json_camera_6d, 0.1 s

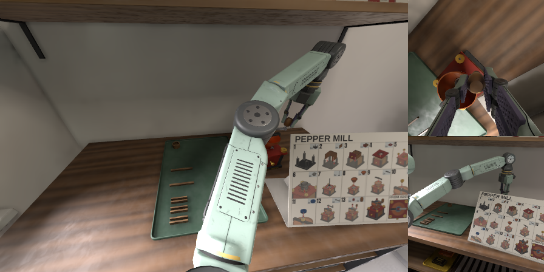R 366 -68 586, -5 75 65, 84 39 -38, 25. Base. Camera 495, 0 -82 -57
{"arm": {"position": [0.366, -0.068, 0.586], "rotation": [0.537, -0.531, 0.656, 0.842, 0.386, -0.377], "gripper": 0.025}, "base": [0.000, 0.000, 0.000]}

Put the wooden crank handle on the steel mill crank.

{"arm": {"position": [0.365, -0.063, 0.589], "rotation": [0.537, -0.530, 0.656, 0.842, 0.385, -0.377], "gripper": 0.017}, "base": [0.000, 0.000, 0.000]}
